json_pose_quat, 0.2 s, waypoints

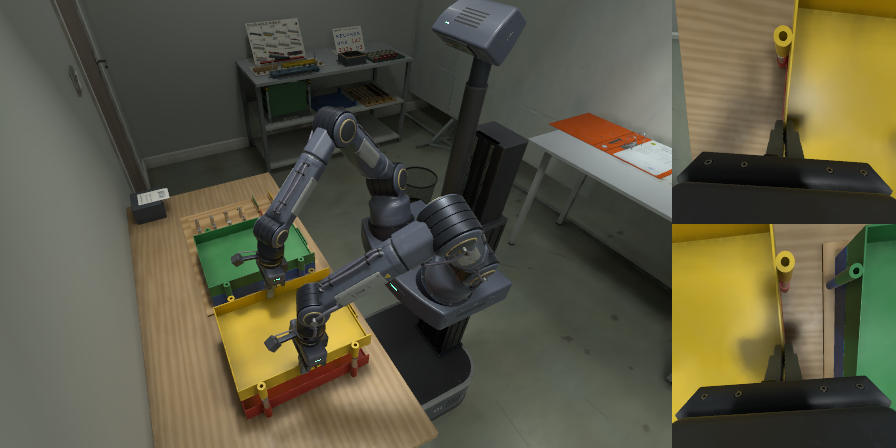R 538 -43 126, 14 0 -99, -1 -100 0, 3. L 538 210 126, 14 0 -99, -1 -100 0, 3. Base. Camera 680 663 977, -34 -68 -65, -90 44 0
{"right": {"position": [0.538, -0.043, 0.126], "rotation": [0.001, 0.998, -0.003, 0.068], "gripper": 0.003}, "left": {"position": [0.538, 0.210, 0.126], "rotation": [0.001, 0.997, -0.003, 0.073], "gripper": 0.003}, "base": [0.000, 0.000, 0.000]}

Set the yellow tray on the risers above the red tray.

{"right": {"position": [0.539, -0.042, 0.124], "rotation": [0.001, 0.997, -0.003, 0.071], "gripper": 0.000}, "left": {"position": [0.539, 0.211, 0.125], "rotation": [0.000, 0.998, -0.002, 0.069], "gripper": 0.000}}
